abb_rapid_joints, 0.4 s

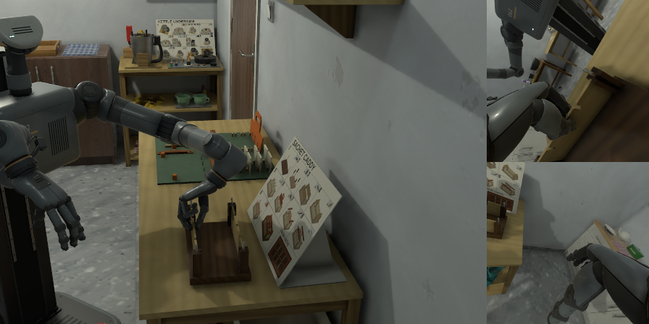R joints 25 65 5 124 62 -98 35, 534 -336 273, 0 0 -100, 100 0 0, 96, tips 17 -13 122, 29 106 123, 6 107 125, -18 107 121. L joints 58 40 -40 76 109 -97 -111, 587 94 87, 17 -33 -93, 85 52 -3, 2, tips 17 -36 123, 24 -55 125, 6 -54 125, -14 -43 56. Torso joints 540. Base. Camera 1363 -1011 879, -45 80 -40, 87 49 2
T_ROB_R: MoveAbsJ [25.1,65.1,4.7,124.1,62.1,-97.6,35.3], vmax, fine, tool0;
T_ROB_R: g_MoveTo 96.0;
T_ROB_R: Set_thumb [16.8,-12.7,121.9];
T_ROB_R: Set_index [29.1,106.0,123.5];
T_ROB_R: Set_middle [5.6,107.0,124.6];
T_ROB_R: Set_ring [-18.0,106.8,121.1];
T_ROB_L: MoveAbsJ [57.9,39.6,-40.2,75.9,108.6,-97.0,-111.4], vmax, fine, tool0;
T_ROB_L: g_MoveTo 2.3;
T_ROB_L: Set_thumb [17.0,-35.5,123.4];
T_ROB_L: Set_index [24.2,-55.2,124.7];
T_ROB_L: Set_middle [5.6,-53.5,125.1];
T_ROB_L: Set_ring [-13.6,-43.1,56.3];
Set_torso [540.5];
Set_base [0.0,0.0,0.0];

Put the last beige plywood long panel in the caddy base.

T_ROB_L: g_MoveTo 8.6;
T_ROB_L: Set_thumb [17.0,-32.5,123.6];
T_ROB_L: Set_index [24.2,-58.5,124.8];
T_ROB_L: Set_middle [5.6,-56.8,125.4];
T_ROB_L: Set_ring [-13.5,-43.1,56.2];
